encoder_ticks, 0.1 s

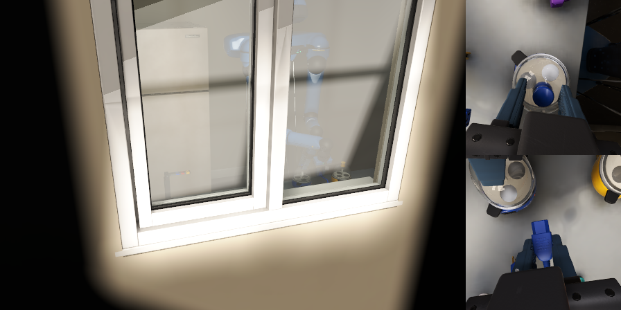R joints -30 21 72 19 -105 -138, 425 60 147, -34 16 -93, 19 98 10, 26. L joints -27 -18 116 17 -93 -72, 285 36 138, -6 -30 -95, -98 18 0, 47. Torso joints 816. Base. Camera 2072 -1176 1094, -85 36 -39, 39 92 0
1709,2287,2867,2259,851,483,26,1736,1847,3364,2242,995,1233,47,816,0,0,2048

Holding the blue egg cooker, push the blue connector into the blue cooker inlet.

1693,2315,2757,2240,869,488,0,1735,1845,3362,2242,999,1233,47,816,0,0,2048
